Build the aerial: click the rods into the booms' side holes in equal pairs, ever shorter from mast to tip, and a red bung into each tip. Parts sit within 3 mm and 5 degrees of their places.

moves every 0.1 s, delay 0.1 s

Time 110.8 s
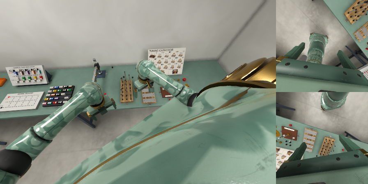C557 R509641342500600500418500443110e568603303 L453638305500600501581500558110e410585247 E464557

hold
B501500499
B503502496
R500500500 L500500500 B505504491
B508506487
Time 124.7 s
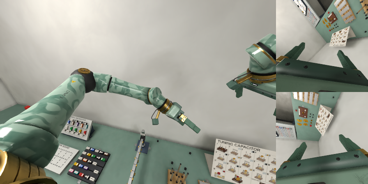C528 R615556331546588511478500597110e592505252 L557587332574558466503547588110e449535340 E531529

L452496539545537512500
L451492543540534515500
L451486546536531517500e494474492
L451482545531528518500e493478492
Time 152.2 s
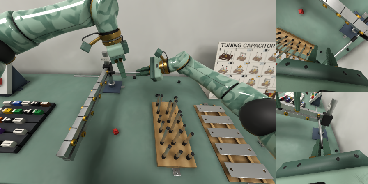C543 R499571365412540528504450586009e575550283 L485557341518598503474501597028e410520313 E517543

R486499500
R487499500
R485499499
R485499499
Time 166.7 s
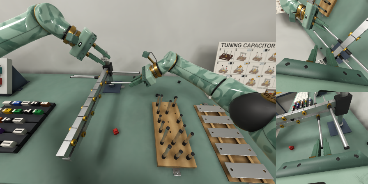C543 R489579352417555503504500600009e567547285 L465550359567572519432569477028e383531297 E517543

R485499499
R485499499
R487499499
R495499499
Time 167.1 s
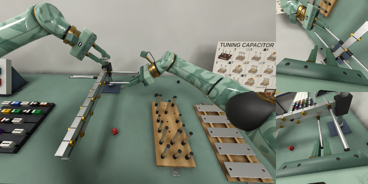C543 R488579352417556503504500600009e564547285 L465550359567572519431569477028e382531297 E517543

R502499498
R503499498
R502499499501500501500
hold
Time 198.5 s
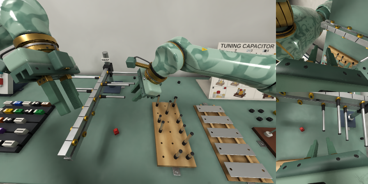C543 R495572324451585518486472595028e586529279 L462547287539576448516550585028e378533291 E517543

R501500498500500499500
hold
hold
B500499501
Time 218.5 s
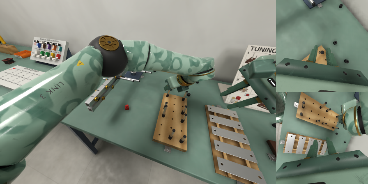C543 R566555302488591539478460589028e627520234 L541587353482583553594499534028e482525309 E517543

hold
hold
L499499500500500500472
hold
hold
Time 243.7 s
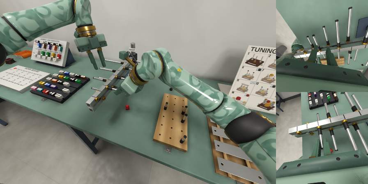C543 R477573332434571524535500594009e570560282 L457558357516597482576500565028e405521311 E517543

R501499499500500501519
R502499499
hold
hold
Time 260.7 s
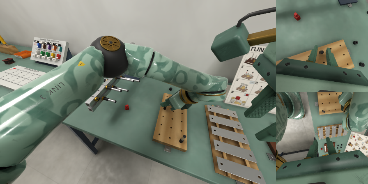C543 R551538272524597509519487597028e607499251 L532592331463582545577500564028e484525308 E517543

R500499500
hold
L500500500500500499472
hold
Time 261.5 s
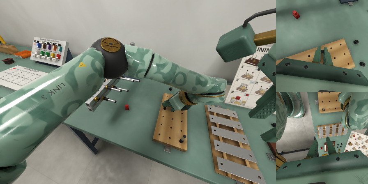C543 R552538272524597508519487597028e607499251 L532593331464582545577499564009e483526308 E517543

L500484500
L499468500498500498500e492483501
L495455500497500495500e483475504
L485454501494499491500e465474511
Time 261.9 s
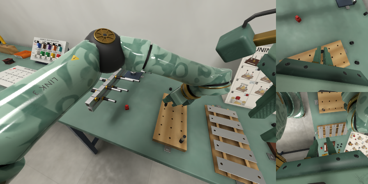C543 R552538272524597508519487597028e607499251 L532586331465583544577499564009e482522308 E517543

R499500499 L474460501492499487500
R498504502 L463466501490499485500
R496511505499501498500 L456472500490498485500
R494525511495503493500 L452476500489497484500
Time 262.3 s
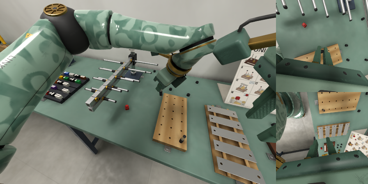C543 R551540272525597508519487597028e607499251 L520567332483593533576491565009e461513315 E517543

R492538516492503488500 L451480500489498484500
R492544519492503485500 L449484500489498483500
R493546519492502484500 L449487499489497483500e426523494
R493546517493501484500 L449489498489497484500
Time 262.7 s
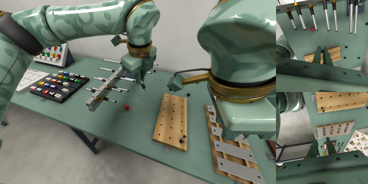C543 R548556279542591496522495597028e598502262 L500559332507598519570482569009e429515318 E517543

R494546517494500484500 L450491498490497484500
R495546516495498484500 L451493498490497483500
R495547514495497484500e459525525 L450495497490496483500
R495546511497497487500e467530521 L451497497490496483500
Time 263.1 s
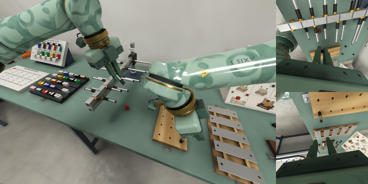C543 R546576286562577488520499598028e581509275 L478555331530595505562476575009e400526310 E517543

R495541507499498492500 L453499496490496483500
R496531503 L455502496490496483500
R497518500 L456504496491497483500
R499508499 L457509495491497483500
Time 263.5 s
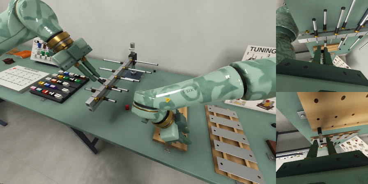C543 R544591289570570487518500598028e570521282 L459555330553585495551473582009e379534293 E517543

L458515494491496483500
R500500500 L465524493492496483500
L474531492492496484500
L486539492493496486500
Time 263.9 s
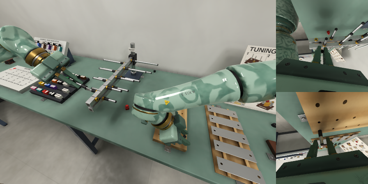C543 R544593289570571487518500598028e570522283 L442563328573567488540472587009e368538274 E517543

L497541492494497489500
L503532494497499493500
L504519496499500497500
L503508498
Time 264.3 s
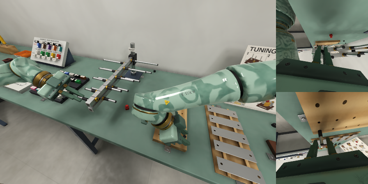C543 R544593289570571487518500598028e570522283 L441578326582555486533473590009e366538268 E517543

hold
hold
hold
L503499499500499501500
L506499498
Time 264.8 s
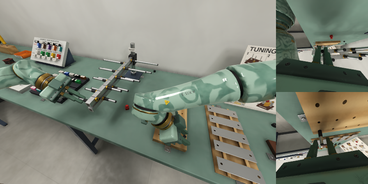C543 R544593289570571487518500598028e570522283 L441579325582555486533473590009e366538268 E517543

L509499497
L511500496
L512500495
L513499495
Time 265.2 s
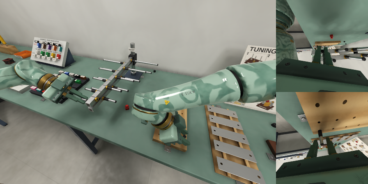C543 R544593289570571487518500598028e570522283 L444579325582556487533473591009e366538268 E517543

L513499495
L514499494
L514499494500501500500
R502500499500500500500 L512499495
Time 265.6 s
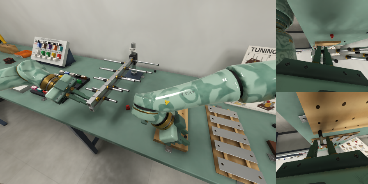C543 R544593289570570487518500598028e570522283 L448579323582556488532473591009e367538268 E517543

L505499497
L499499500
L498499500
hold
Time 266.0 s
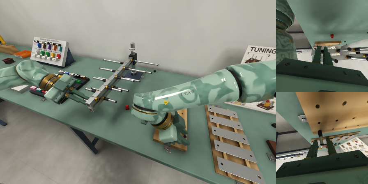C543 R544593289570570487518500598028e570522283 L447579323581557487533473590009e367538269 E517543

hold
R500500499500500500472 L500499500500500499519
hold
L499499500500500500500
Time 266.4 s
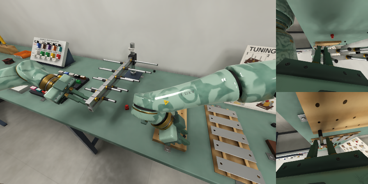C543 R544593289570570487518500598027e569522283 L447579324581557487533473590009e366538268 E517543

hold
R500498500 L499498500
R500490500 L492492500
R500481499500500501500 L484483500499500498500
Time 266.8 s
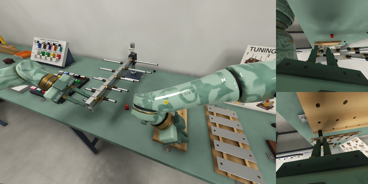C543 R544593289570570487518500598009e569522283 L446579324582556487533473590028e366538268 E517543

R497472496502500505500 L478474500497501494500
R493469494503500509500 L475467501496502492500
R484473497504500513500 L480461501499501497500e497501493
R475479503505500517500 L487459500502499504500
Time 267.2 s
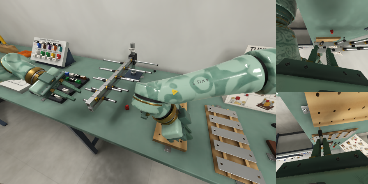C543 R543584288566574489518499598009e573515280 L439571324584552485532474591028e365537265 E517543

R469485508505501519500e510508500 L493468499503499506500
R467488510505501519500e506515503 L496482499502499505500
R467492512505501519500 L498492500
R468493512505501519500
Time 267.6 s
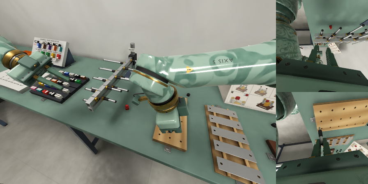C543 R530575291543590495519496598009e577517280 L433556324582556487532473591028e365537264 E517543

R469494513505501520500
R469496512505501520500
R469497512505501519500
R469497512505501519500
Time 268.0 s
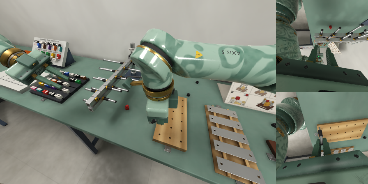C543 R517572296516599501522495597009e579525281 L433556324582556487532473591028e365537264 E517543

R470498511505502520500
R471499510505502520500
R471500510504502519500e498534502
R471500510504502519500
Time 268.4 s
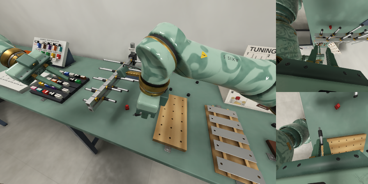C543 R504572302488599508526495596009e579535282 L433556324582556487532473591028e365537264 E517543

R471500510505502520500
R472500510505502520500
R473500509505502519500
R473501510505502520500
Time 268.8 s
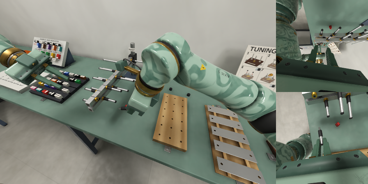C543 R492571306461591515530497595009e578550282 L433556324582556487532473591028e365537264 E517543

R471502509504502519500
R471502509504502518500
R473501509503502513500
R478501507502501508500e484517497
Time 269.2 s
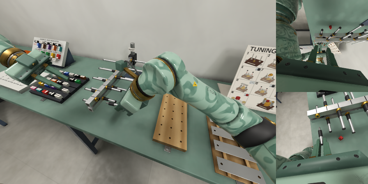C543 R480572311439576522533500594009e575564279 L433556324582556487532473591028e365537264 E517543

R487501504
hold
hold
hold
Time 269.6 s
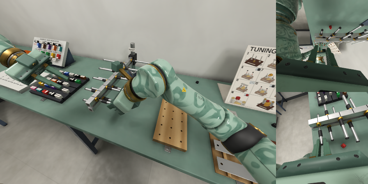C543 R474572313434571524534501594009e570569279 L433556324582556487532473591028e365537264 E517543

hold
R498500500
R495500501
R492500502
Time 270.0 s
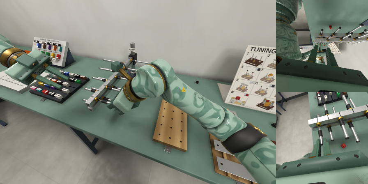C543 R473573313434571524534501594009e570569279 L433556324582556487532473591028e365537264 E517543

R489500502
R488500503
R487500504
R487500504
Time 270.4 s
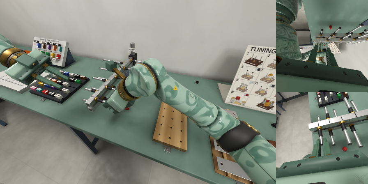C543 R470573314434571524534501594009e566568280 L433556324582556487532473591028e365537264 E517543

R487499504
R487500504
R489500504
R496500501
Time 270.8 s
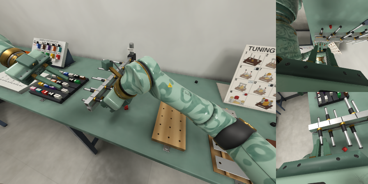C543 R467573315435572523534501594009e563566281 L433555324582556487532473591028e364537264 E517543

R503500499
R503500498
R502500498501500501500
hold
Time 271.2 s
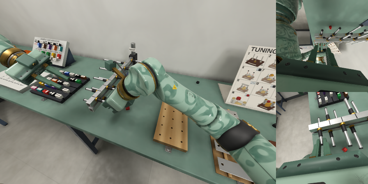C543 R469573315434571524535501594009e566567280 L433556324582556487532473591028e365537264 E517543

hold
R502500498500500500519
hold
hold
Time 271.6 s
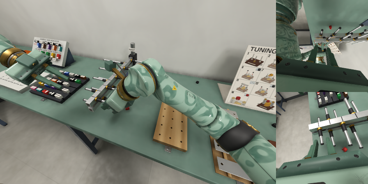C543 R469573314434571524535500594028e566567280 L433556324582556487532473591028e365537264 E517543

hold
R501499499500500500504 L502500500500500500512
R511496496 L511499500
R523493492499500500500 L522498501497499499500
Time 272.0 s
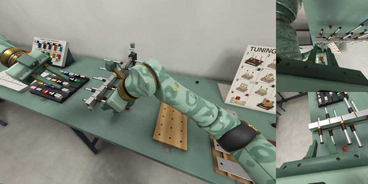C543 R470573314434571524535500594032e566567280 L433556324582556487532473591030e365537264 E517543

R537495489497501499500e529503492 L537496503492497497500
R548499487493503498500 L548496504487495495500
R555506487488505497500 L555496504484493495500
R557511488485506495500 L557496504484492496500
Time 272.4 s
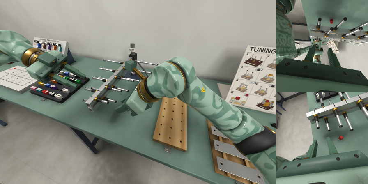C543 R487572310436574521538506592032e578568277 L450555326585550484527485595040e367537271 E517543

R557514488484507493500 L557495505486492497500
R557515488484508492500e536498482 L556495505488492498500
R557516488484509492500 L556496505490493500500
R558516487485509492500 L557496506492493502500e525500536
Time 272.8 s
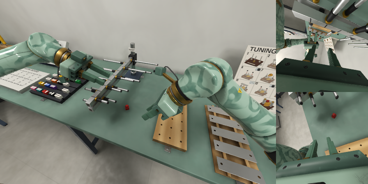C543 R511578305445583510549522584032e594568269 L474553328588544484516504599040e374540285 E517543

R558516486487509491500 L557496506494492503500e529496536
R558516485488510491500 L556496506496492504500e533493536
R557515484488510491500 L555496507499492505500
R557514484489510490500 L556496508501492507500
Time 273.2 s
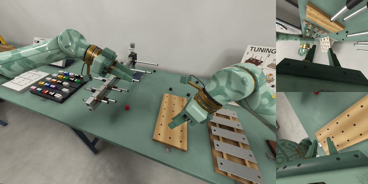C543 R535584299455589502563530572032e609566258 L498551330587548489506513599040e386539300 E517543

R557513482491511490500 L555496507503492508500
R556512481492511490500 L554496508505492509500
R557511480492512490500 L555495508508492510500
R556510480493512491500 L552494508509492509500
